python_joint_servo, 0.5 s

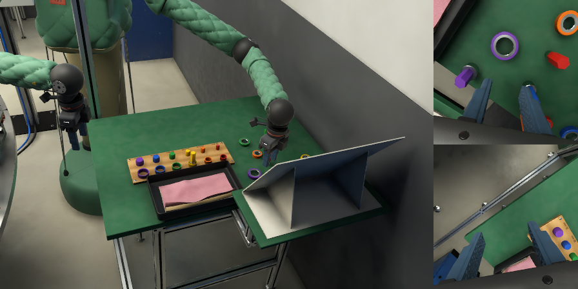R joints 86 15 -90 90 86 -89 -8, 776 136 1012, 0 0 -100, -99 12 0, 59. L joints 26 62 -16 81 63 -96 43, 723 761 880, 0 -1 -100, -69 73 -1, 38. Torso joints 725. Base. Camera 1693 437 1771, -76 10 -64, 7 99 7
right.servo_j([1.500, 0.256, -1.567, 1.570, 1.494, -1.546, -0.140])
right.gripper.move(0.059)
left.servo_j([0.448, 1.087, -0.283, 1.407, 1.107, -1.679, 0.742])
left.gripper.move(0.038)
torso.move(0.725)
base.move(0.000, 0.000, 0.000)

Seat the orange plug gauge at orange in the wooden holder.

right.servo_j([1.501, 0.257, -1.567, 1.571, 1.495, -1.546, -0.140])
left.servo_j([0.579, 1.056, -0.324, 1.158, 1.051, -1.652, 0.549])
